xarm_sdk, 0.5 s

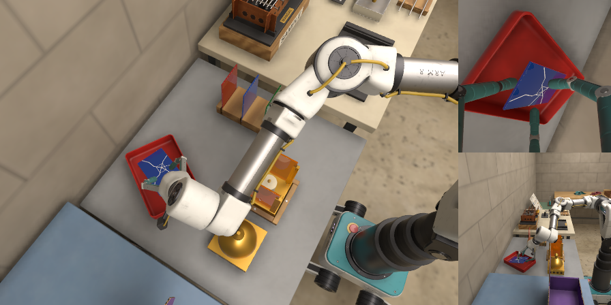R 693 209 57, 52 -23 -82, 75 -33 57, 51, tips 0 -35 199, 26 15 199, -26 15 199. Base. Camera 409 376 872, 19 -35 -92, -88 -48 0
arm.set_servo_cartesian([693.2, 208.9, 57.1, 145.5, 0.1, 66.0])
arm.set_gripper_position(248)
arm.move_thumb(0.0, -35.2, 199.1)
arm.move_index(26.4, 14.8, 199.3)
arm.move_middle(-26.3, 15.0, 199.3)
base.move(0.0, 0.0, 0.0)

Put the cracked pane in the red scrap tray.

arm.set_servo_cartesian([694.6, 208.4, 43.4, 156.5, -0.1, 66.0])
arm.set_gripper_position(225)
arm.move_thumb(0.0, -29.3, 199.4)
arm.move_index(25.3, 14.8, 199.2)
arm.move_middle(-25.3, 15.0, 199.3)
